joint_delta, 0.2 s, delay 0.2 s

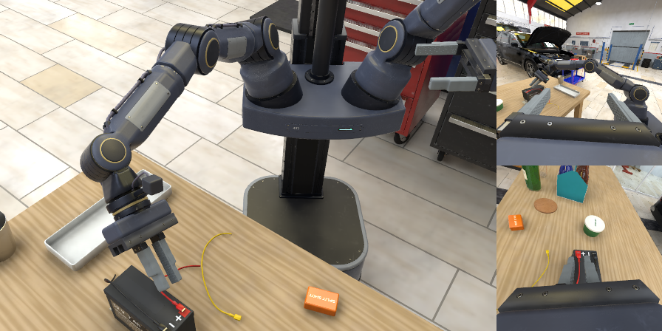R joints 14 61 -18 30 47 62 79, 774 -329 138, 61 48 -64, 77 -55 32, 18. L joints 18 20 10 90 60 91 68, 453 122 353, -4 -100 -7, -100 4 0, 110. Torso joints 486. Camera 1191 -189 779, -74 -2 -68, -3 100 0

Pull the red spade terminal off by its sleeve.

R495533499462497496518500
